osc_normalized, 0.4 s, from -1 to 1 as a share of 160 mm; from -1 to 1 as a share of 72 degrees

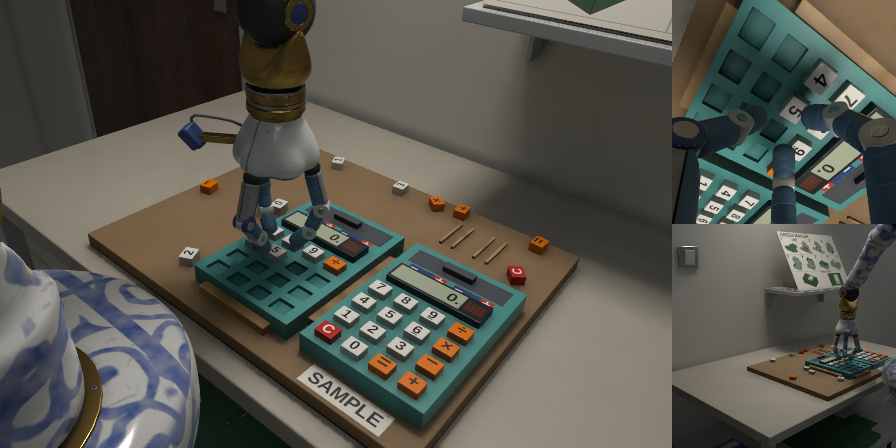R 401 55 882, -1 0 -100, 100 8 -1, 29, tips 0 -22 147, 20 11 146, -19 11 147. Base. Camera 17 -328 1252, 66 51 -55, 64 -77 5

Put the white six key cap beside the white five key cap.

[0.179, 0.331, -0.002, -0.003, 0.000, 0.526, 0.59, 0.000, 0.000, 0.000, 0.000, 0.000, 0.000, 0.000, 0.000, 0.000, 0.000, 0.000, 0.000]
